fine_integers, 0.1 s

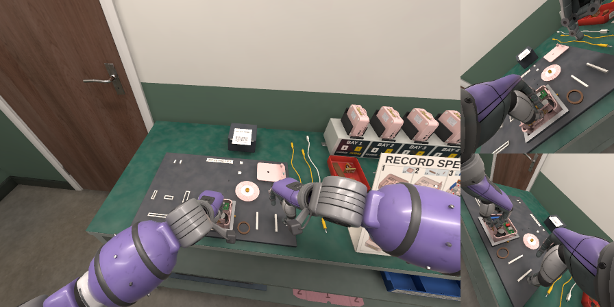R 388 -103 135, 1 0 -100, 89 45 0, 26, tips 15 18 125, 15 75 125, 6 44 74, -10 40 66. L 387 73 70, 5 1 -100, -99 12 -4, 0, tips 15 -40 124, 23 -53 125, 5 -52 126, -10 -43 56. Base. Head 5 45. Camera 104 7 622, 71 6 -70, 8 -100 0
38792,-10261,13521,16417,26702,20,2640,1513,1815,12458,1510,7520,12501,644,4391,7389,-989,4017,6585,38677,7318,7045,-20508,23224,-320,0,1490,-3962,12407,2311,-5342,12463,542,-5188,12557,-1008,-4325,5607,0,0,0,801,7810

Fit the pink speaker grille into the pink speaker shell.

38800,-10269,13538,16418,26703,21,2691,1518,1770,12481,1507,7507,12500,571,4405,7337,-988,4029,6508,38477,7298,6745,-20535,23225,-337,17,1540,-5449,11873,2196,-4781,12230,541,-4301,12099,-1007,-4333,5609,-4,-19,-1,797,7811
